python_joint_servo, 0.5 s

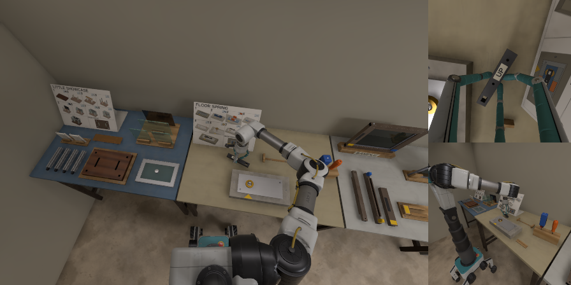R joints 68 38 -84 76 -105 78 -109, 572 -167 43, 0 0 -100, 85 -52 0, 23, tips 0 -26 199, 12 8 197, -11 8 198. Torso joints 430. Base. Camera 51 -8 1159, 50 0 -87, -1 -100 0
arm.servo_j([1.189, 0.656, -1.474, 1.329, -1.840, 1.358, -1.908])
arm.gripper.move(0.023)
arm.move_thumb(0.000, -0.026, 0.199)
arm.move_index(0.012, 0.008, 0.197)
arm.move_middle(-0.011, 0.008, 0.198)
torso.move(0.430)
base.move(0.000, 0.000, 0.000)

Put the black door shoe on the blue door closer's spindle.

arm.servo_j([1.196, 0.808, -1.405, 1.405, -1.814, 1.416, -1.324])
arm.gripper.move(0.008)
arm.move_thumb(0.000, -0.013, 0.196)
arm.move_index(0.013, 0.000, 0.197)
arm.move_middle(-0.008, -0.003, 0.196)
